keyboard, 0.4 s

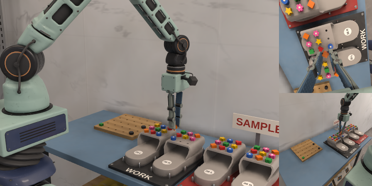R 125 391 1088, 0 100 -1, -61 -1 -79, 22. Base. Camera 536, 0 25 97, 100 1 0

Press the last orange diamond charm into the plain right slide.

> d15 f8 s35 x10
